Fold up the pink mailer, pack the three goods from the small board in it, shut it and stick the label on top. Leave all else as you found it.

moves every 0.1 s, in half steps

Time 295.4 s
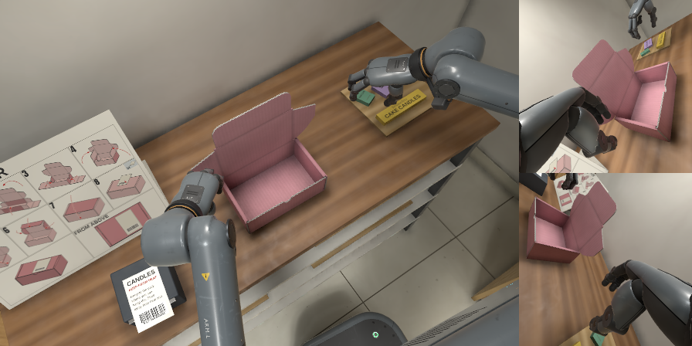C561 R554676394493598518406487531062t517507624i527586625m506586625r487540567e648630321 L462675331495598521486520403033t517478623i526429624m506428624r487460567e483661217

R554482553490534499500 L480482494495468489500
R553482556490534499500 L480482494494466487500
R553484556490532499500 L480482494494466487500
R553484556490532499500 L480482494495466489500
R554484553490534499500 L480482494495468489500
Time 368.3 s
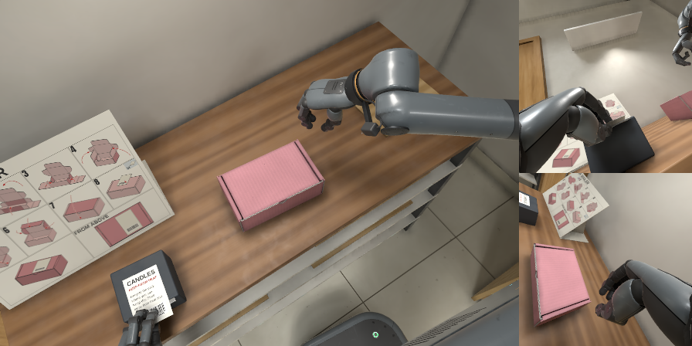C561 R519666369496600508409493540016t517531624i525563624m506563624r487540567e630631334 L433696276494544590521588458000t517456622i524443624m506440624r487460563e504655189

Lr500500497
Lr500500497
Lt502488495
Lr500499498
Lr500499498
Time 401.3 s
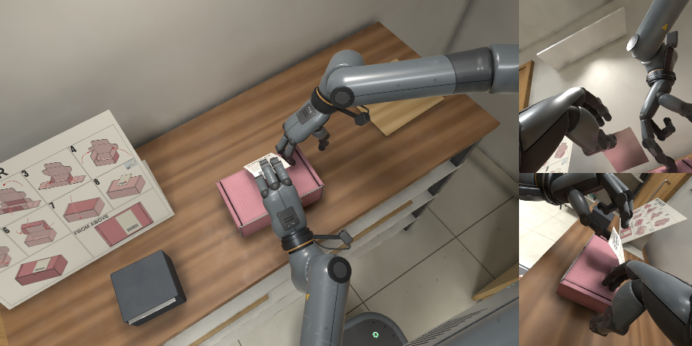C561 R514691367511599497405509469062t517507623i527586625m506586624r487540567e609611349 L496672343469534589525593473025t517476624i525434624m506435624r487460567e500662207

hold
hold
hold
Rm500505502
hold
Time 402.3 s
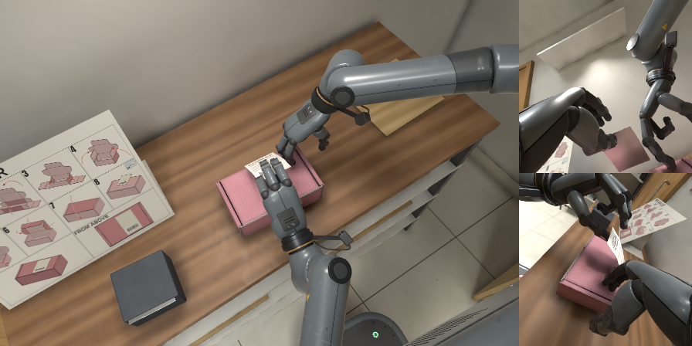C561 R514691367511599497405509469062t517507623i527586625m506586625r487540567e609611349 L495672343469534589525593473025t517476624i525434624m506435624r487460567e499662207

R500502500 L501506502499502498500t499500500
R500490500 L500514500501504497500
R500480500m500505500 L501520497
R498472501500502500500m500500499 L503520493
R493470497m500497499 L507518488
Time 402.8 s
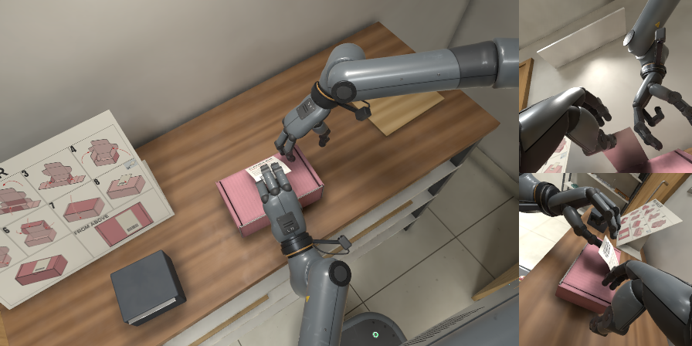C561 R514686367511599497405510470064t517507623i527586625m506590625r487540567e610609349 L496676343471534590526593473025t516476624i525434624m506435624r487460567e498662207

R486470493498502501500m500496499 L507520486e486496497
R466478484498502504500 L506524487t501500500e486498497
R442492476498502508500 L505528490
R428502473498500511500 L505530490
R424506471496500512500e452516495 L505530490
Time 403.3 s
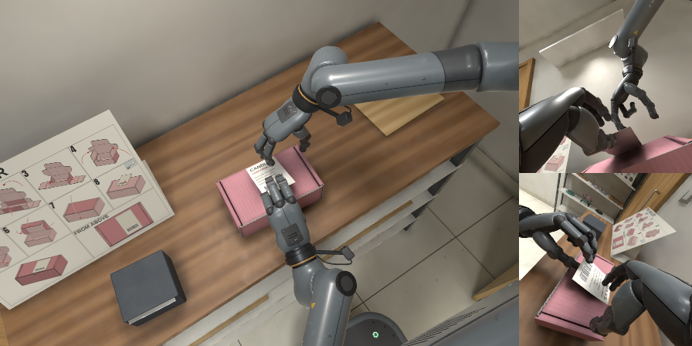C561 R500683361505600494404503471063t517507623i527586625m506587624r487540567e604610350 L498683339471534590526593473025t517476624i525434624m506435624r487460567e495662206

R428508470496502512500e453516494 L505528492
R428506470497502514500e454518492 L504522495
R432510472499500513500 L502516496
R438514474499500510500
R455520479498500508500
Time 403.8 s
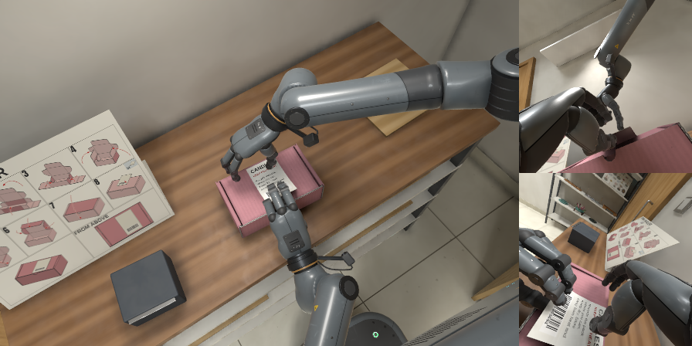C561 R481686353495599491404492471063t517507623i527586625m506587624r487540567e590615347 L498688338471534590525593473025t517476624i525434624m506435624r487460567e495662208

R479524490
R498526497
R503522501 Lt499499500
R501518502
R500520500t499500500
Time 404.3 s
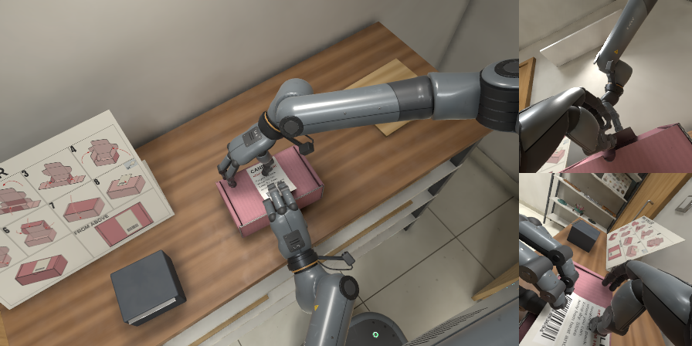C561 R480691352493599491405491472063t518506623i527586625m506587624r487540567e587619345 L498688338471534590525593473025t516476624i525434624m506435624r487460567e495662208

R502522499
hold
Rt499502501 Lt500499500
Lt500497500
hold
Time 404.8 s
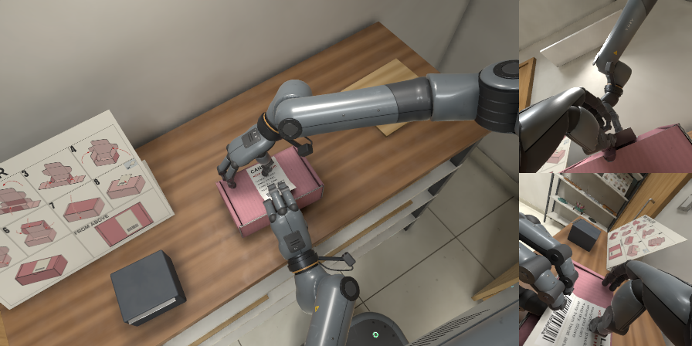C561 R480691352494599492404492472064t517506624i527586625m506587624r487540567e586619344 L499688338471533590525593473023t516474624i525434624m506435624r487460567e495662208

hold
Rt499503500
L499502506
hold
L498502504
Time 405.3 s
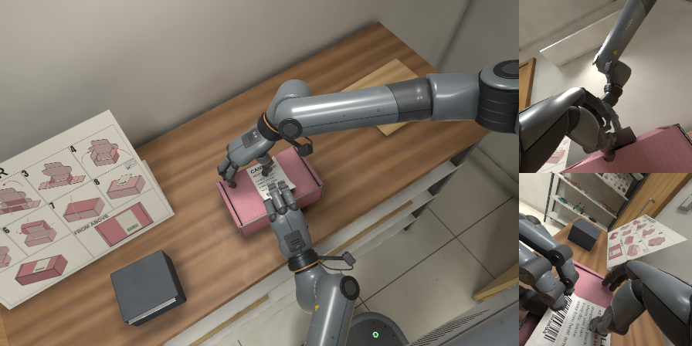C561 R480691352494600492404492472063t517507623i527586625m506587624r487540567e586619344 L499688338471533590525593473021t516472624i525434624m506435624r487460567e495662208

hold
hold
L500500500492500495500
L501498497486500493500
Rt499504500 L501498494483500492500
Rt499504501 L501498494483502492500
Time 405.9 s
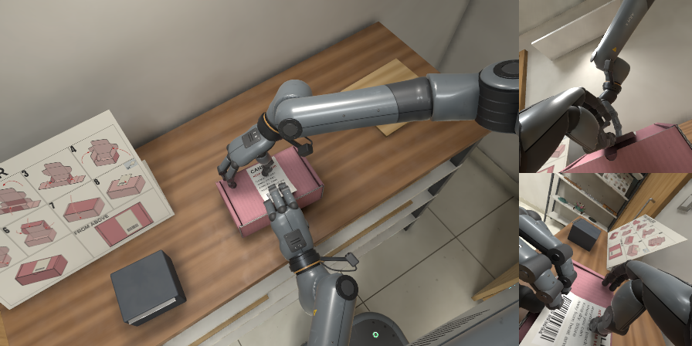C561 R480691352494600492404492472063t517507623i527586625m506587624r487540567e586619344 L499688336473544586530588464021t516472624i525434624m506435624r487460567e499661204

L501500494483500492500
L501500494485500491500
L501500494486500493500
Rt499504500 L501498497487500494500
R503520501 L499500498
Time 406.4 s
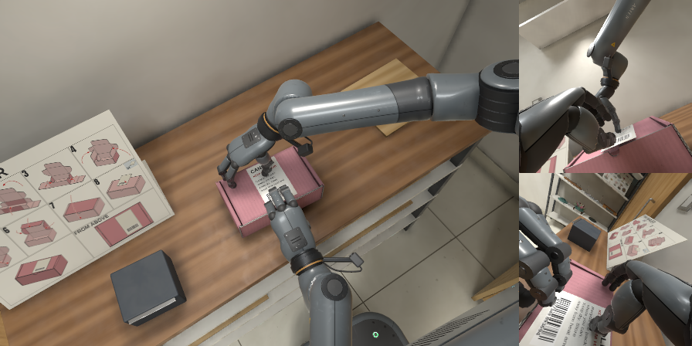C561 R480691352494600492404492472063t517507624i527586625m506587624r487540567e586619344 L500687334477556579536581453021t516472624i525434624m506435624r487460567e509659198

hold
hold
hold
R501508502t500506500i499495500m500495500 L496486486
R501498502t500510500 L489472469500502500500
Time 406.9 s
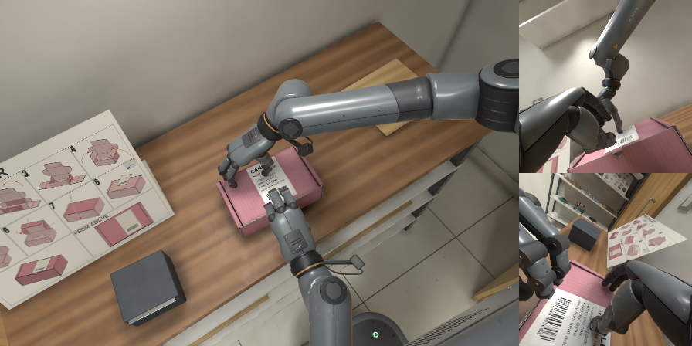C561 R480691352495600492404492472058t517509624i527583625m506584624r487540567e587618345 L500685332477557579536580453021t516472624i525434624m506435624r487460567e510658196

R501488502i500495500m500495500 L471466462497504499500
R500480504499500503500t500503500i500495500m500495500 L449464462496504498500e494476454
R512486523506500501500t500502500m500495500e511484510 L433466462494506499500e467476457
R526498540513500499500t500506499i500497500m500497500r500500499 L426468470493510497500
R530504547515500497500t500501500r500500501 L420466473493510497500
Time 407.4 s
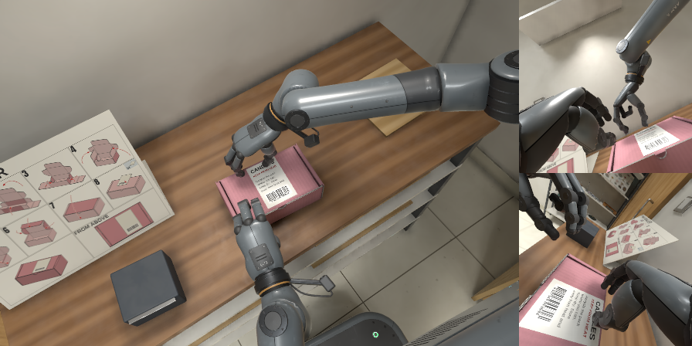C561 R484689359494600498404494471043t517518623i526577625m506578624r487540566e590616346 L483677322483561577535577446021t516472624i525434624m506435624r487460567e502651184

R526510540512500497500t500505500i500496500m500497500r500500499 L422468475492510495500
R515520524507500500500t500498500i500499500m500499500r500500501 L423470473492510495500
R504524507503500501500i500501500 L422470472492510495500e399426480
R500506500i500502500m500501500 L422472472491508497500
R503492498t500498500 L429474475492508498500
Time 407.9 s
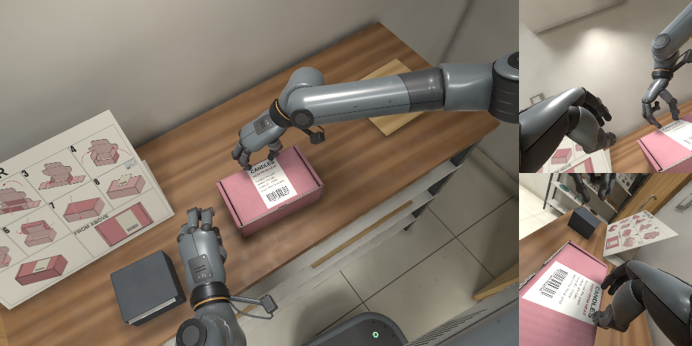C561 R486691363495600502404496471043t517518623i526577625m506577624r487540567e591616347 L461668313491568573532571438021t516472624i525434624m506435624r487460567e469632177

R510490482 L456484488
R518498465r500500499 L486496497
R516514470 L502500499500500500500
R508520487
R499504498
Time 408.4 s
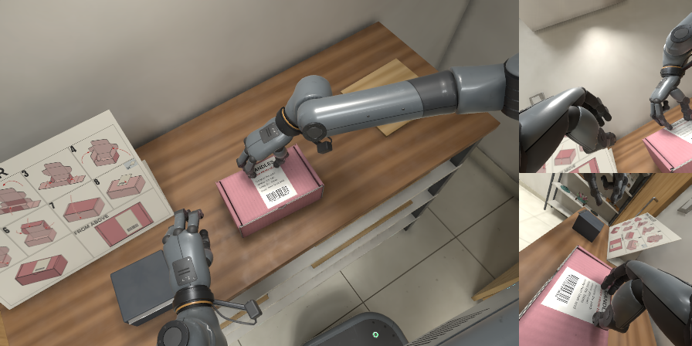C561 R489692358494600503404495471044t516517623i526577625m506577624r487540566e596616347 L458667312493569572532570437021t516472624i525434624m506435624r487460567e465626176

R501492497
R509490480
R518496465e522492505
R515512471
R505520490
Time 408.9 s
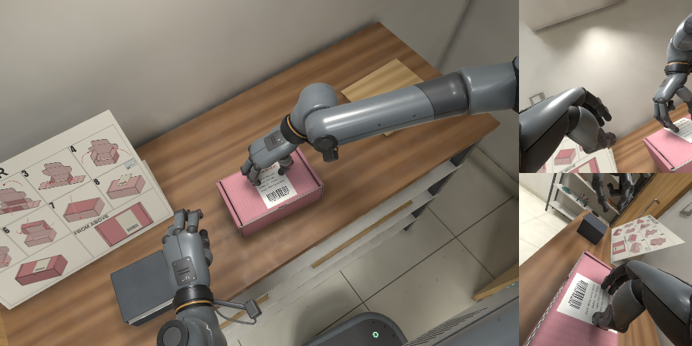C561 R492692352494600502404495471044t517516623i526577625m506577624r487540566e600615348 L458667312493569572532570437021t516472624i525434624m506435624r487460567e465626176

R499506498
R502492499
R510490482
R518496465
R516514470
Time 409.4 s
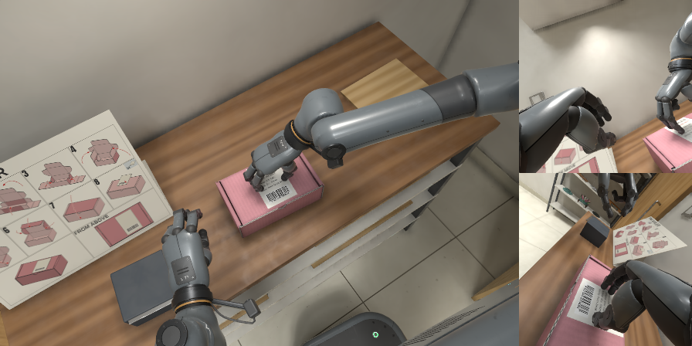C561 R494691348495600502404496471044t517516623i526577625m506577624r487540566e603615348 L458667312493569572532570436021t516472624i525434624m506435624r487460567e465626176

R507522488
R499504498
R501494497
R508492483
R517496467
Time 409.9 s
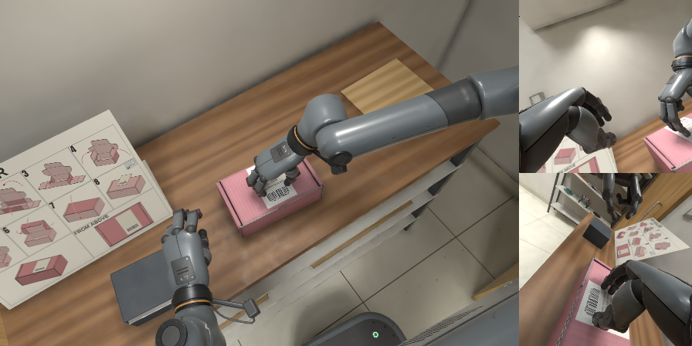C561 R496691344495600502404496471044t517516623i526577625m506577624r487540566e605616347 L457668313493569572532570436021t516472624i525434624m506435624r487460567e465626176

R516512473e511504498
R505520490
R499504498
R500494500
R498492501
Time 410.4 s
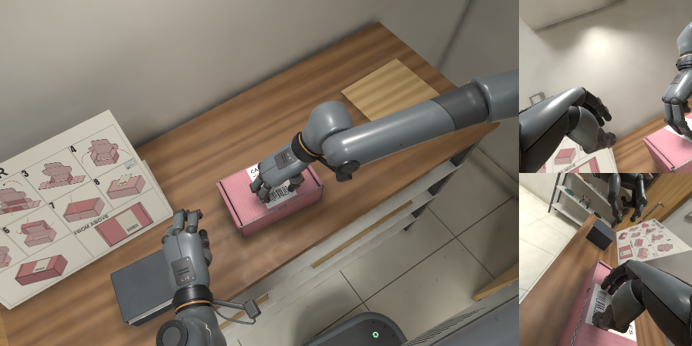C561 R497692342495600502404496471044t517516623i526577625m506577624r487540566e606616347 L457667312493569572532570436021t516472624i525434624m506435624r487460567e465626176

R500494500
hold
hold
hold
hold
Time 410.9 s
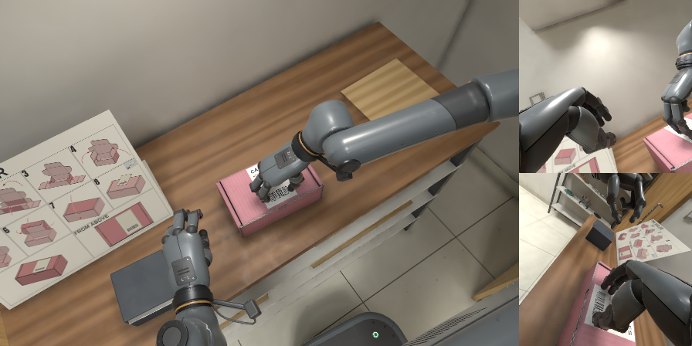C561 R497691342495600502404495471044t517516623i526577625m506577624r487540566e607616347 L458667312493569572532570436021t516472624i525434624m506435624r487460567e465626176

L500500500
L501498497
hold
hold
hold
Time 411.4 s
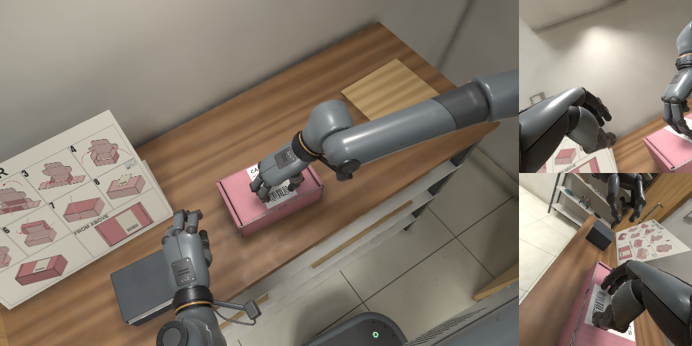C561 R497691342495600502404496471044t517516623i526577625m506577624r487540566e607616347 L458667312493569572532570436021t516472624i525434624m506435624r487460567e465626176

R477498486498500508500
R458498472496500517500
R470508479496498512500
R488518493
R500504500
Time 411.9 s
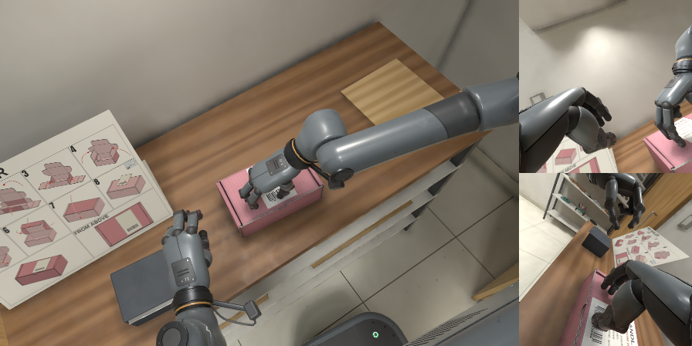C561 R491692338487599500405488470045t517515623i526577625m506577624r487540566e604620346 L458667312493569572532570437021t516472624i525434624m506435624r487460567e465626176

R500494504t500502500
R488490522t500501500
R481494536
R487508525
R497518509
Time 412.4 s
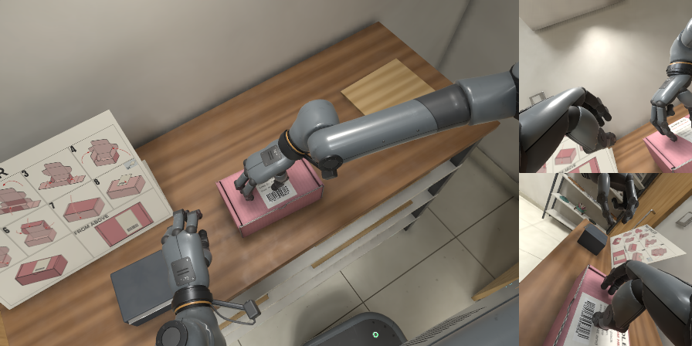C561 R488692343487599499405487470044t517516623i526577625m506577624r487540566e601618347 L457667312493569572532570436021t516472624i525434624m506435624r487460567e465626176

R501504502
R502494503
R491490520
R482494535
R487508525
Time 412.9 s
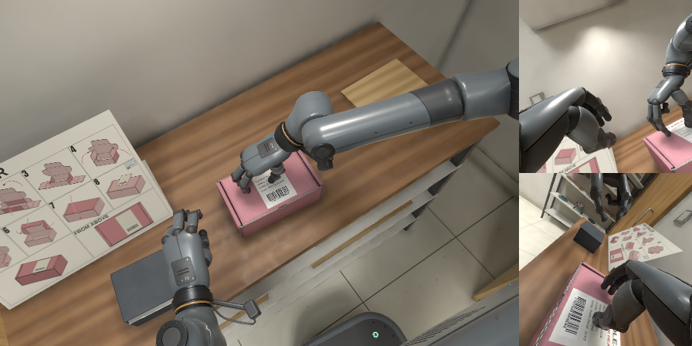C561 R486691348487599499405487470044t516517623i526577625m506577624r487540566e598617347 L457667312493569572532570436021t516472624i525434624m506435624r487460567e465626176

R495518508
R500504500
R501492502
R490488521e491488504
R479490542e475488502
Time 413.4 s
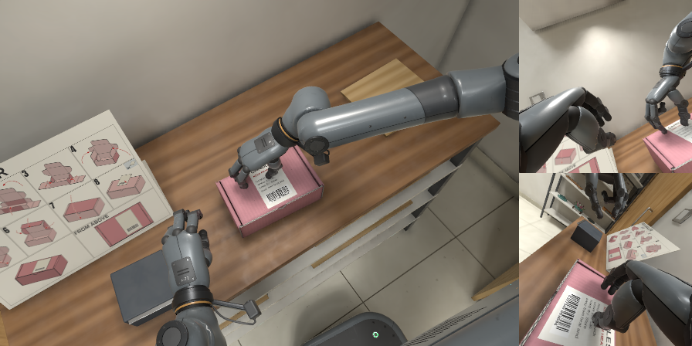C561 R484690351487599500405488471044t516517623i526577625m506577624r487540566e596616347 L458667312493569572532570436021t516472624i525434624m506435624r487460567e465626176

R477494549
R479500545
R486512526
R495520508
R501504502
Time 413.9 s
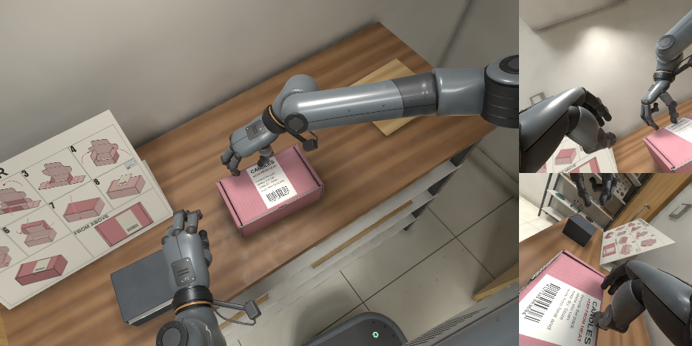C561 R480691359487599499405487470043t517517623i526577625m506577624r487540566e589618346 L458667312493569572532570437021t516472624i525434624m506435624r487460567e465626176

R503492501
R500490500
R500494500
hold
hold
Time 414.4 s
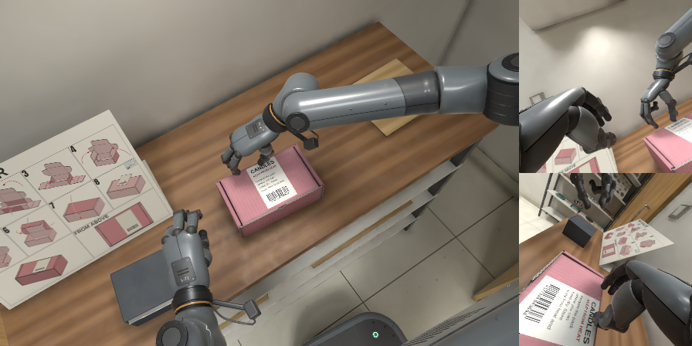C561 R480690359487599500405487470044t516517623i526577625m506577624r487540566e590617346 L458667312493569572532570436021t516472624i525434624m506435624r487460567e465626176

hold
hold
R503472501500502500500t500494500i501506500m500506500 Lt500506500i501494501m500494501
R509446503500504500500t500488500i501511500m500511500 Lt500511500i501489501m500488501
R537442509502514499500t500486500i501513500m500513500e551458520 Lt500516500i501484500m500484500
